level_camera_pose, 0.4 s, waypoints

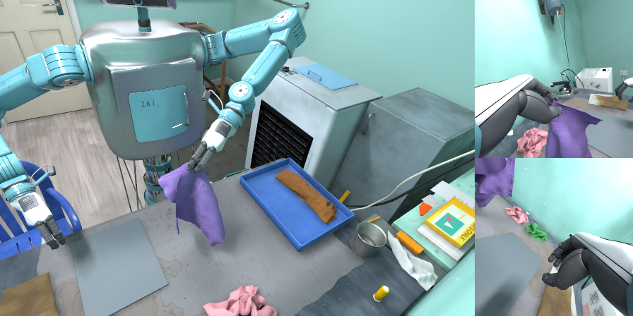R -423 670 420, 29 94 -20, 63 -34 -70, 25, tips 15 27 124, 21 67 125, 4 67 125. L -68 464 518, -49 84 -23, 3 28 96, 0, tips 17 -44 122, 23 -57 126, 4 -52 124. Base. Camera 814, 6 64 77, 100 -9 0
R394668355529594480563466430025t500500500i500500500m500500500 L483616380451584477503528596000t500500500i500500500m500500500 B500500500

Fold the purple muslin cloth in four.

R394668355529594480563466430026 L488601378446578469491531595000t501484493i497517493m500505498
